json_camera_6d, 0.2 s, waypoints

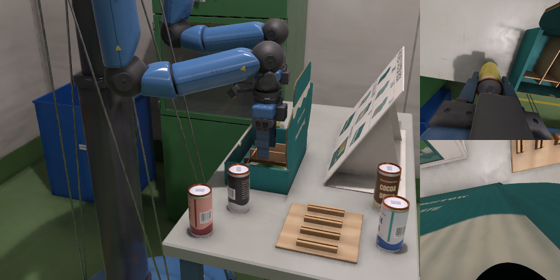R 138 18 1136, 4 91 42, -35 40 -85, 56. L 189 -99 1395, 3 91 42, -35 40 -85, 50. Base. Camera 1447, -2 -91 -42
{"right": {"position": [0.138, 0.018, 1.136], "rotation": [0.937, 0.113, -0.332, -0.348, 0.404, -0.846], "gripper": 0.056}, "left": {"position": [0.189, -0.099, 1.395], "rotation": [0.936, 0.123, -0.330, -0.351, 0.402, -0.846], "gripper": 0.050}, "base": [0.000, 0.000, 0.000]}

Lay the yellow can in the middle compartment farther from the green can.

{"right": {"position": [0.131, -0.012, 1.110], "rotation": [0.950, 0.040, -0.310, -0.298, 0.420, -0.857], "gripper": 0.074}, "left": {"position": [0.184, -0.132, 1.371], "rotation": [0.936, 0.122, -0.330, -0.352, 0.351, -0.868], "gripper": 0.045}, "base": [0.000, 0.000, 0.000]}
